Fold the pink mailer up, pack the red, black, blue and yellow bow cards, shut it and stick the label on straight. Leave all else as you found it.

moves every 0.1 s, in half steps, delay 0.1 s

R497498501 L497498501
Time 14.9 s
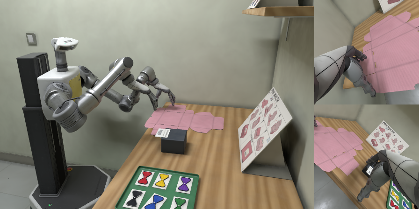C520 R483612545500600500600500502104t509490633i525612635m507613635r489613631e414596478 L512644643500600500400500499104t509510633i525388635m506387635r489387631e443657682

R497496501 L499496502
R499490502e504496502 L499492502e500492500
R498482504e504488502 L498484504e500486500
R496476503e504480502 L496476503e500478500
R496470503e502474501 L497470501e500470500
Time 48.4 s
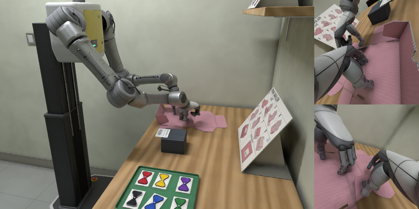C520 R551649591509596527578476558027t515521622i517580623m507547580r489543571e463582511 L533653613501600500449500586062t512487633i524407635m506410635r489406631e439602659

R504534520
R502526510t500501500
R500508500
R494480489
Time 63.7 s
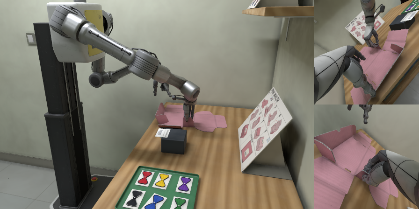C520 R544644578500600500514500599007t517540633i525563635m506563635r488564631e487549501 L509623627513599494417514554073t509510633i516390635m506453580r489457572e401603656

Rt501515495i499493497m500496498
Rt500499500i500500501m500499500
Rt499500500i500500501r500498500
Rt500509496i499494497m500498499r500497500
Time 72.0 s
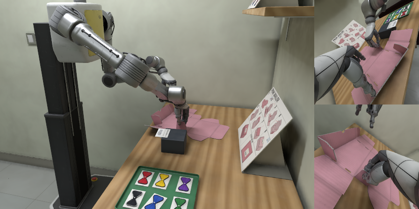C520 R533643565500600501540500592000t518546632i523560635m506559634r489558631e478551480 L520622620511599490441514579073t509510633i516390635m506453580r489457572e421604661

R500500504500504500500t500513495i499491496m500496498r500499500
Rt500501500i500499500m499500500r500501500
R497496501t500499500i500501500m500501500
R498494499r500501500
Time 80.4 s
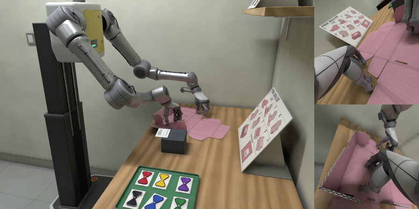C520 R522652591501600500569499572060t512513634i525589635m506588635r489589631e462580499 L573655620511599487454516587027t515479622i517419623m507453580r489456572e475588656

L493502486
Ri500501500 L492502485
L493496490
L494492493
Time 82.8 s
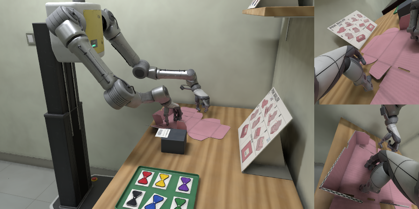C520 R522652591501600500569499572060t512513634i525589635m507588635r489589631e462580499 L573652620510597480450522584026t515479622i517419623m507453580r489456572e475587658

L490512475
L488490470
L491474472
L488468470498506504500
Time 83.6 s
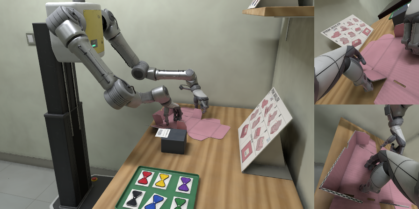C520 R522652591501600500569499572060t512513634i525589635m507588635r489589631e462580499 L567646609504597477458522588027t515479622i517419623m507453580r489456572e474589655

L473498459495524511500
L474506461495524511500
L476514462495520511500
L479520468497512507500
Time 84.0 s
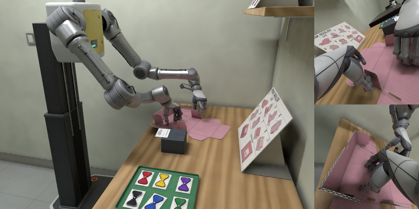C520 R522652591501600500569499572060t512513634i525589635m507588635r489589631e462580499 L561646600493596475472523593027t515479622i517419623m507453580r489456572e478587651

Ri500497500m499506502 L482528472
L486536478
L490536484
Rt502513500 L496524494
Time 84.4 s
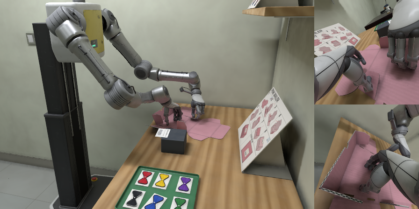C520 R522652591501600500569499572060t512513634i525589635m506589635r489589631e462580499 L557652595490596474475523594027t515479622i517419623m507453580r489456572e478587648

L500506500t500499500
L506478511503490495500
L511446527502476490500
L517428543504470486500t500500501
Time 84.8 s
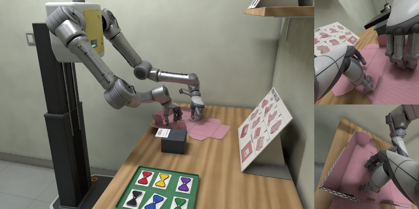C520 R522652591500600500569500572059t512513634i525589635m506589635r489589631e462580499 L558650596493597475471522593026t515478622i517419623m507453580r489456572e473590651

Rm500505502 L519430549505468489500
Ri499496500 L515448549506466496500
L506466549507464503500t500501500
L500478553507462508500
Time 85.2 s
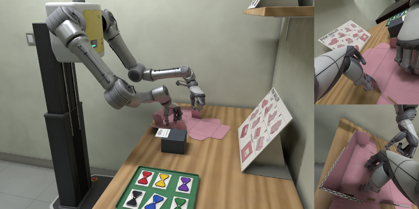C520 R522652591501600500569500572059t512513634i525589635m506589635r489589631e462580499 L561638605504598479452520585026t515478623i517419623m507453580r489456572e464594656

L497484554507462510500
L495492553506462511500e468514492
L495498553507462510500
L492502554508462511500
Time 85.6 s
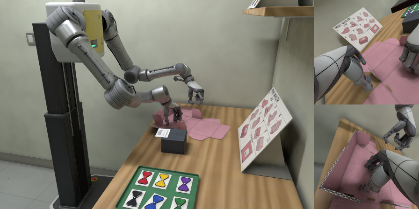C520 R522652591501600500569500572059t512513634i525589635m506589635r489589631e462580499 L560634616502599483429513570027t515479622i517419623m507453580r489456572e458597655

L492504556508462511500
Ri500496500 L492504556508462511500e478506514
L492504556508462511500e482504520
L493504557508462511500e484504510
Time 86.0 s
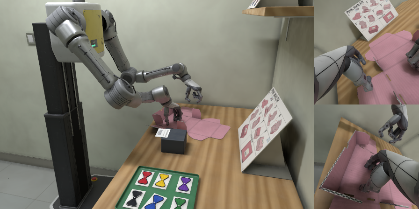C520 R522652591501600500569500572059t512513634i525589635m506589635r489589631e462580499 L558635628498599489412504548027t515479622i517419623m507453580r489456572e453599657

L492506554508462511500
L493504552508462511500
Rt502513499 L492504554507464510500e494502504
L492506554507464510500e495500520
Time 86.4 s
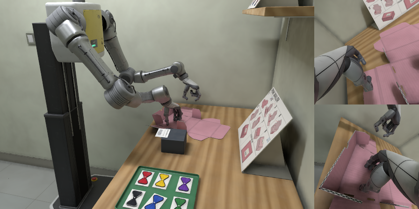C520 R522652591501600500569500572059t512513634i525588635m506589635r489589631e462580499 L556635639493599492403495523027t515479622i517419623m507453580r489456572e450600656

L492510554508462511500e499500513
Rm500504502 L495516548508462511500
L499522544508462511500
L502534538507464512500e512498488
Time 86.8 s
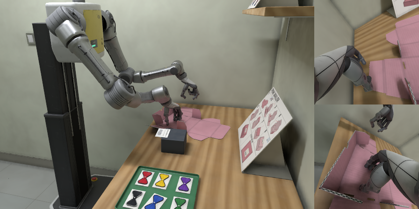C520 R522652591501600500569499572059t512513634i525588635m506589635r489589631e462580499 L554638650488599495401488496027t515479622i517419623m507453580r489456572e450600657

L504540533508466511500e514494504
L503528521506478507500e509494513
hold
L502502501500498500500
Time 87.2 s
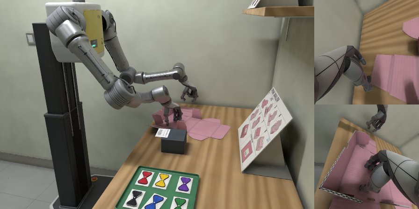C520 R522652591501600500569499572059t512513634i525588635m507588635r489589631e462580499 L554644655483598496404482476027t515479622i517419623m507453580r489456572e452599658

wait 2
L502500501
Rt502514499
L504502502
Ri500496500 L505504503
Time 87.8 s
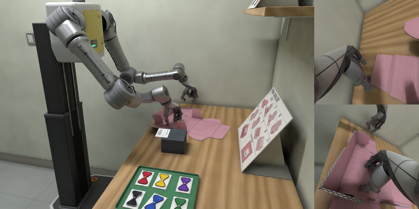C520 R522652591501600500569499572059t512513634i525588635m507589635r489589631e462580499 L554643655483598496405483476027t515479622i517419623m507453580r489456572e452599658

Ri500496501
hold
hold
L497520501
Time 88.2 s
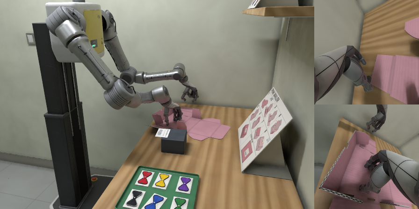C520 R522652591501600501569499572059t512513634i525588636m507589636r489589631e462580499 L555644655483598496405483476027t515479622i517419623m507453580r489456572e453599658

L495542502
L494552499
Ri499496500 L495550497
L496536494
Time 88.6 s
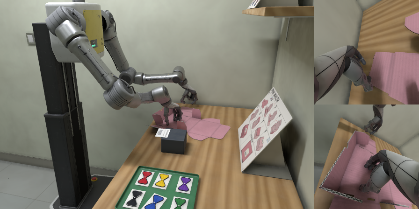C520 R522652591501600501569499572059t512513634i525588636m507589636r489589631e462580499 L554651655483598495405482476027t515479622i517419623m507453580r489456572e451599657

L496524494
Rt502514500i499496500 L495512491
Ri499496499 L494506489
L492504485e493502501
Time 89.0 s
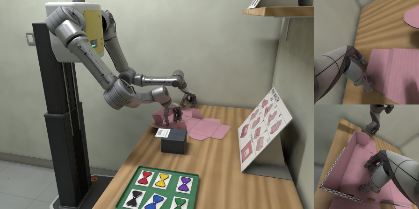C520 R522652591501600501569499572059t512513634i525588636m506589636r489589631e462580499 L553655654483599496404483476027t515479622i517420623m507453580r489456572e450600656

Rt502514499i500496499 L491502487i500500501e491502509
L494498493e496500509
Ri500499500 L497492496
L501484498498500508500
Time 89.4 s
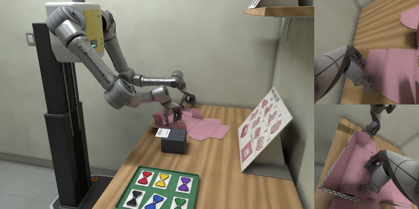C520 R522652591501600500569500572058t512513634i524586635m507589635r489589631e462580499 L551655652483599496405483476028t515479622i516418624m507453580r489456572e449600657

Ri500501500 L503476499496500514500i500503500
Ri501501500 L504470497495500520500
Rm499503502 L504466495494502522500i501504499
Ri501502500 L502460492494502522500
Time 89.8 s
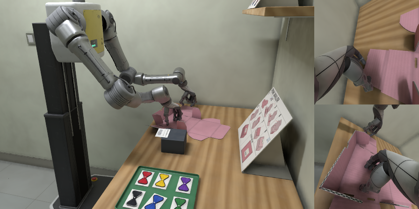C520 R522652591501600500569500572058t512513634i525586635m507589635r489589631e462580499 L551649651474596493407473476028t515479622i516417625m507453580r489456572e455598657

Ri500502501 L499456488495500520500
Ri500503501 L491452481i501504499e521490508
L486448474i501505499e506496507
L480446467i501504499
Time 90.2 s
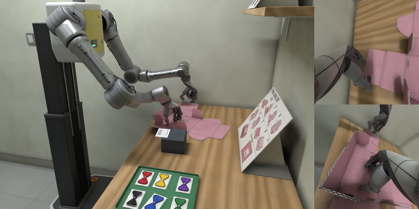C520 R522652591501600500569499572058t512513634i525586635m506589635r489589631e462580499 L550640649465593491410463477027t515479622i516419624m507453580r489456572e459596658

Ri501504501 L477448460
L470450451i501504499
Ri501505500m500503502 L465456442
L463464438e493506492
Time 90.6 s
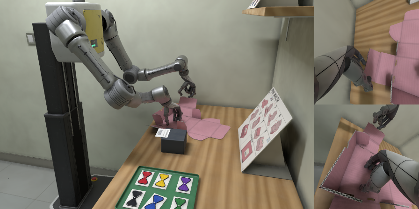C520 R522652591501600500569499572058t513514634i525586636m506589635r489589631e462580499 L545629640465593491410464477027t515479622i517420623m507453580r489456572e457597654

Ri500505500m500502502 L468474445e496502503
Rt502513500 L491470487i500501500e511494514
L515464525
Rm500501502 L520474533
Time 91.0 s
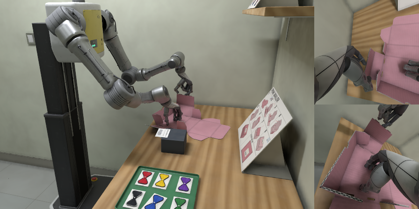C520 R522652591501600500569499572059t513514634i525589635m507590635r489589631e462580499 L541622633465593491410464477026t515479622i517422623m507453580r489456572e459597656

L510490516i500498501
L503500504499500502500
hold
hold
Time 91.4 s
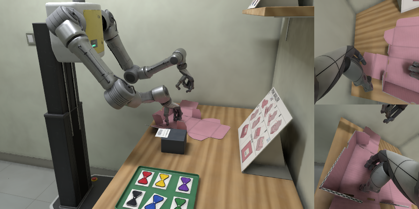C520 R522652591501600500569500572059t512514634i525589635m506589635r489589631e462580499 L542619636464593491410463477027t515479622i517421624m507453580r489456572e460596657

Rt502513499 Le497506472
Le496510443
Rt502512499i500502500m500501502 Le495510427
Le497506430
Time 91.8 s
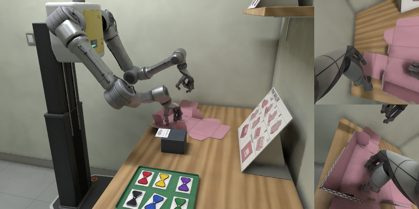C520 R522652591501600500569499572059t512513634i525589635m506589635r489589631e462580499 L542619636464593490410462477027t515479622i517421624m507453580r489456572e459597648

hold
Rt502512500i500501500
hold
hold
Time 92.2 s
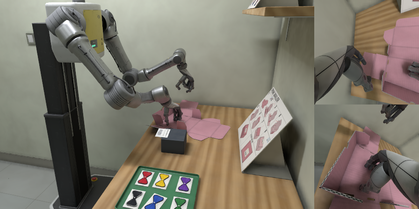C520 R522652591501600500569499572060t512513634i525589635m507589635r489589631e462580499 L542619636464593490410463477027t515479622i517421624m507453580r489456572e459598643

hold
Li500499500
Lt500501502i500496503m500500503
Lt498509508i501486510m499496521r500502512
Ri499500501 Lt496521511i505476511m498474545r499494536
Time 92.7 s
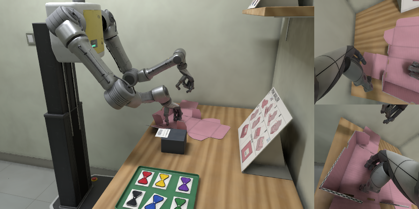C520 R522652591501600500569499572060t512513634i525589635m507589635r489589631e462580499 L542619636464593491410463477033t514482626i517414629m506453588r489458575e459598643

Lt495526508i505478507m499449547r498457556
Lt497519502i506485501m501448529r498438544
Rm500501502 Li504493499m502462509r501446518
Lt499504499m501481501r502470501
